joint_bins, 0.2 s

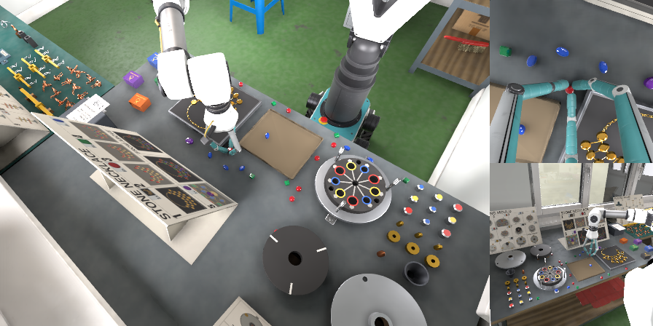R joints 106 49 -97 91 -88 85 -29, 609 -219 12, 0 0 -100, -34 -94 0, 10, tips 0 -12 200, 7 4 199, -12 8 200. Torso joints 187. Base. Camera 898 60 668, -37 -29 -88, -51 86 -7

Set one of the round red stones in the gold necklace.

129 128 128 128 128 129 128 0 128 128 128 129 129 129 127 129 129 128 128 128 128
